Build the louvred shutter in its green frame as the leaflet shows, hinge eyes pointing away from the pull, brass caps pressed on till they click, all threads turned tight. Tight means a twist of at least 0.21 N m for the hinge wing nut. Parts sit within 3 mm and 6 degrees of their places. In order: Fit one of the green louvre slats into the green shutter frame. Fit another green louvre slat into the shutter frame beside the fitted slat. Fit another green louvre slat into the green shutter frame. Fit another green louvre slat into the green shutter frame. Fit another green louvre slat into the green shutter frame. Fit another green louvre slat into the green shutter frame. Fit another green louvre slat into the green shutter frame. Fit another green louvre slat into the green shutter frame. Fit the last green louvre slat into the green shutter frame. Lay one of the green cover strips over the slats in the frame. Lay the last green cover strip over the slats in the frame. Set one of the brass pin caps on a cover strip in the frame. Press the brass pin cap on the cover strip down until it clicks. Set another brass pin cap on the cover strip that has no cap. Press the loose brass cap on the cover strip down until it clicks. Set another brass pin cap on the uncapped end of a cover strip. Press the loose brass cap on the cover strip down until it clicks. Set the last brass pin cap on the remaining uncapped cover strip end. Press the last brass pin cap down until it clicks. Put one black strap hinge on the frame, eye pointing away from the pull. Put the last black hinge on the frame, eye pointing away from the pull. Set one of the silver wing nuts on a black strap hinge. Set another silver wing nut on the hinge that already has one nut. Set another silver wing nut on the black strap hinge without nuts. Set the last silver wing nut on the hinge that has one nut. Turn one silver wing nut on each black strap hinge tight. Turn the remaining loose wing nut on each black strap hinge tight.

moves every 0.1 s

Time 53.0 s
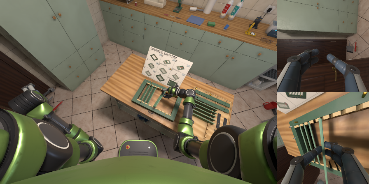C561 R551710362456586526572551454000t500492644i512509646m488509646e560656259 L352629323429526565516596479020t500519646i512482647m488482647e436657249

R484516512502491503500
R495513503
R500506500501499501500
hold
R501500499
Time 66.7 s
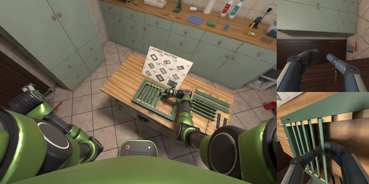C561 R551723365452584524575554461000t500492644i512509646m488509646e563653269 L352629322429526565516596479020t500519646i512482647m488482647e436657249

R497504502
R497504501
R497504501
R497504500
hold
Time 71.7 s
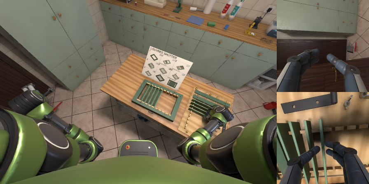C561 R643722316500600500450500413012t500485645i512514647m488514647e564657250 L352629323429526565516596479020t500519646i512482647m488482647e436657250

hold
Rt500505500i500495500m500494500
Rt500499500i500495500m500499499
Rt500505498i500496499m500495498
Rt500517491i500488494m500486493
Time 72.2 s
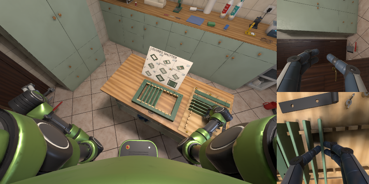C561 R643723316501600500450501413004t500488646i512509647m488509647e564656251 L352629323429526565516596479020t500519646i512482647m488482647e436657250

Rt500528483i500480489m500478489
R500498500t500530481i500477487m500476487
R500491500t500528482
R500481500t500527483
R500466500500500500500
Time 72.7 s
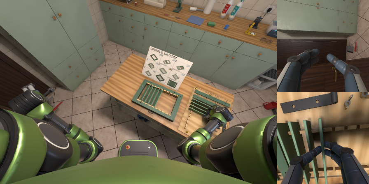C561 R642721316500600500450500413000t500491644i512509646m488509646e564657250 L352629323429526565516596479020t500519646i512482647m488482647e436657250

R496456501501498500500
R476463510504487499500
R454478521508475497500
R437492529512465497500
R432497532514461497500
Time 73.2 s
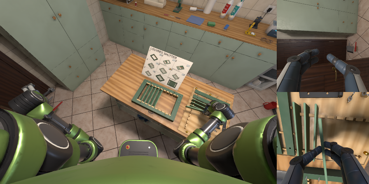C561 R630708323502600508472508404000t500491644i512509646m488509646e558657246 L352629323429526565516596479020t500519646i512482647m488482647e436657250

R431499533515460499500
R431500534515460501500
R432501535515460503500
R432501535514460505500
R432500535514460506500
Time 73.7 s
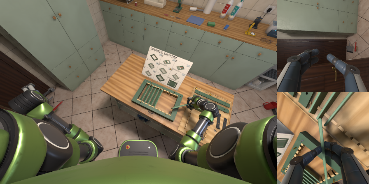C561 R600709338491596527530529409000t500491644i512509646m488509646e553657242 L352629323429526565516596479020t500519646i512482647m488482647e436657250

R432500535513460508500
R432500535512460510500
R434500534511461511500
R441503531509464511500t500526484i500476486m500475486
R450507527507470510500
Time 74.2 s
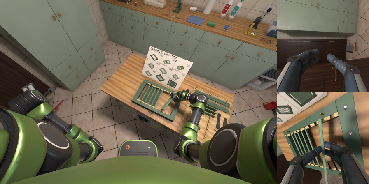C561 R571709353462588529569548445000t500491644i512508646m488509646e560657254 L352629323429526565516596479020t500519646i512482647m488482647e436657250

R467513518505480507500
R483517509
R494513502
hold
hold
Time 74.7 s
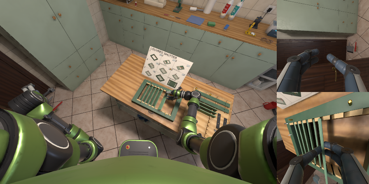C561 R562714357452584525574554460000t500491644i512508646m488509646e564655262 L352629322429526565516596479020t500519646i512482647m488482647e436657249

hold
hold
hold
hold
R500499499500499500500
hold
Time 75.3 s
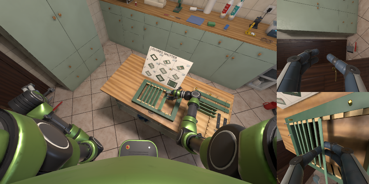C561 R562714358452584525574554460000t500491644i512508646m488509646e564655262 L352629322429526565516596479020t500519646i512482647m488482647e436657250

hold
hold
R501500500
R502501502499500499500t500526485
R504501503498500498500
R503502503
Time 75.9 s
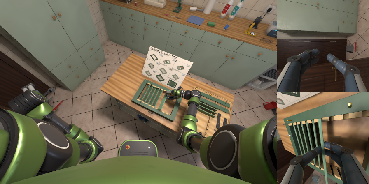C561 R562715359453585523575553460000t500491644i512508646m488509646e564654264 L352629322429526565516596479020t500519646i512482647m488482647e436657250

R502504502
R501505500
R500506499
R499506499
R497505501
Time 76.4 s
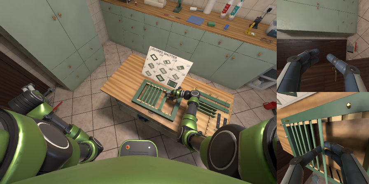C561 R562717359453585523575552460000t500491644i512508646m488509646e565654265 L352629322429526565516596479020t500519646i512482647m488482647e436657250

R496505501
R496505501
R496505501
R496505501
R496505501
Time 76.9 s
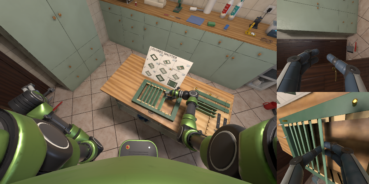C561 R561720360453585523575552460000t500491644i512508646m488509646e565654266 L352629322429526565516596479020t500519646i512482647m488482647e436657249

R496505501
R497505501
R497505501t500525486i500475485
R496505501
R496505501
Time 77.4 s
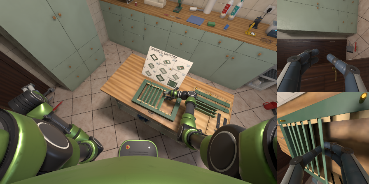C561 R559722361453585523575552460000t500491644i512508646m488508646e565653267 L352629322429526565516596479020t500519646i512482647m488482647e436657250

R496505501
R496505501
R496505501
R496505501
R497504501
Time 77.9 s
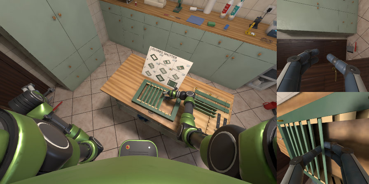C561 R557725362453585523575552460000t500491644i512508646m488508646e565653268 L352629322429526565516596479020t500519646i512482647m488482647e436657249

hold
R499501499
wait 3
Rt500517492i500483491m500483492
Rt500504498i500496498m500496498
Rt500499500i500501500m500501500
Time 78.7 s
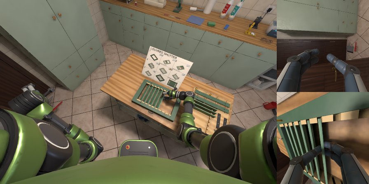C561 R557725362453585523575552460001t500490644i512509646m488509646e565653269 L352629322429526565516596479020t500519646i512482647m488482647e436657249

Rt500498500i500502500m500502500
Rt500497500i500503500m500503500
hold
hold
Ri500502500m500503500
R501496499t500499501i500502500
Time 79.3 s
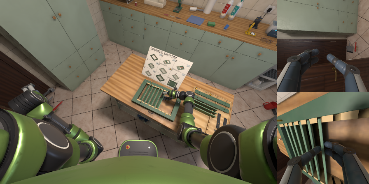C561 R557725362453585523575552460009t500487644i512513646m488513647e565653269 L352629322429526565516596479020t500519646i512482647m488482647e436657249

R504489497t500498501i500502500
R510479494500501499500
R521468489499504499500i500501500
R533465483498511497500t500499500
R550474475495523494500
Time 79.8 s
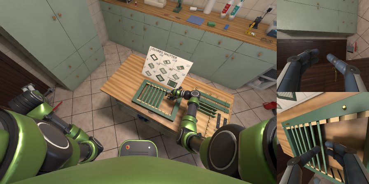C561 R565715358457587525573550453013t500485645i512514646m488515647e564655263 L352629322429526565516596479020t500519646i512482647m488482647e436657249

R564487469493533491500
R572495466490540490500
R575498466489542491500
R576499466488542492500
R577500467487542493500
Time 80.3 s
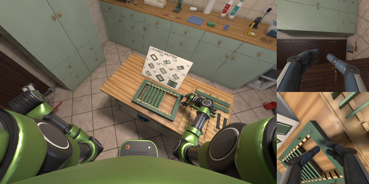C561 R597713345485595528538532413013t500484645i512515646m488515647e558657248 L352629323429526565516596479020t500519646i512482647m488482647e436657250

R577500467486542494500
R577499467485543496500
R578499467485543498500
R576498468486542500500
R571498471487539501500
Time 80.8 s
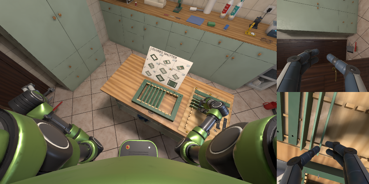C561 R631713330500599511478510403013t500484645i512515646m488515647e561657249 L352629323429526565516596479020t500519646i512482647m488482647e436657250

R562497475489533502500
R547499481491525501500
R531501487494516501500
R515502493
R506500497498503500500
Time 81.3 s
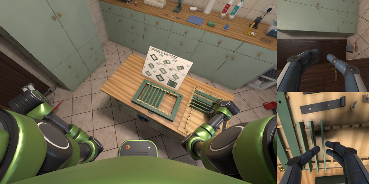C561 R647713324499600501451500413013t500484645i512515646m488515647e570655255 L352629323429526565516596479020t500519646i512482647m488482647e436657250

hold
R499499499
hold
hold
R500500499
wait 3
R499505499
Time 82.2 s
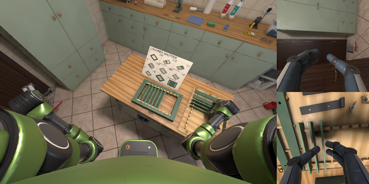C561 R647713324500600500450499413013t500484645i512515646m488515647e570655256 L352629323429526565516596479020t500519646i512482647m488482647e436657250

R499511499501501499500
R499520499
R500524499
R500523500
R500518500t500503500i500496500m500496500
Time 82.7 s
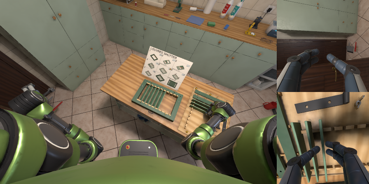C561 R647721324500600500449500414013t500484645i512515646m488515647e570655256 L352629323429526565516596479020t500519646i512482647m488482647e436657250

R499511499t500504500i500495500m500495500
Rt500504500m500495500
Rt500504500i500495500m500495500
Rt500504500i500495500m500495500
Rt500501500i500499500m500499500
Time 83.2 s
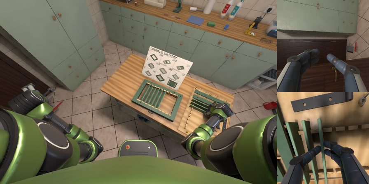C561 R647724324500600500449501414004t500488646i512510647m488510647e570655256 L352629323429526565516596479020t500519646i512482647m488482647e436657250

Rt500511495i500492496m500491496
Rt500522487i500483491m500482490
R500498500t500530481i500476487m500476486
R500490500t500528482i500477487
R500479500m500476487
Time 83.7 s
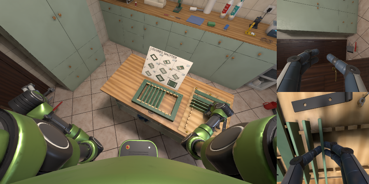C561 R647722324500600500449500414000t500491644i512508646m488508646e570655256 L352629323429526565516596479020t500519646i512482647m488482647e436657250

R499463500501499500500t500527483
R493453502502496500500
R471462510506483498500
R447479518510469497500
R430493524514459496500
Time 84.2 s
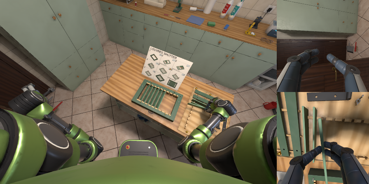C561 R635708328502600508471508405000t500491644i512508646m488508646e565656252 L352629323429526565516596479020t500519646i512482647m488482647e436657250

R424498527516455498500
R423500528517454500500
R424500529517454503500
R425501529517454505500
R425500530516454508500
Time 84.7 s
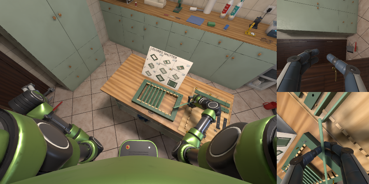C561 R606708340490596527530529409000t500491644i512508646m488508646e557657246 L352629323429526565516596479020t500519646i512482647m488482647e436657250

R425500530515453510500
R427500529513454511500
R432503527511458512500
R442506523509464511500
R461513516506475508500
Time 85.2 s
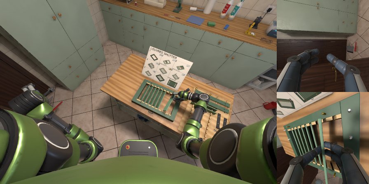C561 R572710352456586526573552455000t500491644i512508646m488508646e563656257 L352629323429526565516596479020t500519646i512482647m488482647e436657250

R480517508503487505500t500526484i500476487m500475486
R493514502
R498507499
hold
hold
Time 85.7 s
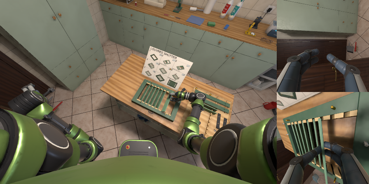C561 R569714354451584524574555461000t500491644i512508646m488508646e566655262 L352629322429526565516596479020t500519646i512482647m488482647e436657250

hold
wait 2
R501500500
R502501502500500499500
R503501503500500498500
R502502504
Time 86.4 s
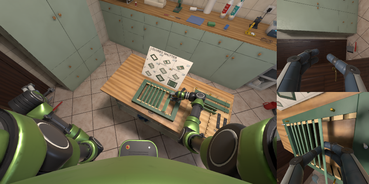C561 R570715355452584524575554460000t500491644i512508646m488508646e566654263 L352629322429526565516596479020t500519646i512482647m488482647e436657250

R501504502
R501505501
R500506499
R500506500
R498505500
